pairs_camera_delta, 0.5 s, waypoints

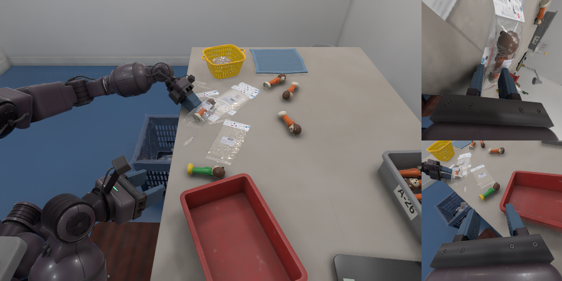R -139 101 592, 63 -19 75, 73 47 -49, 52. L -63 -135 1021, 69 73 6, 45 -36 -81, 30. Camera 655, -2 -71 -71

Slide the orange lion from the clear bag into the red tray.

R: position x=+0 y=+0 z=+0 | L: position x=+0 y=+0 z=+0 rotation rx=+0.5 ry=-0.1 rz=+0.1 grip=-30
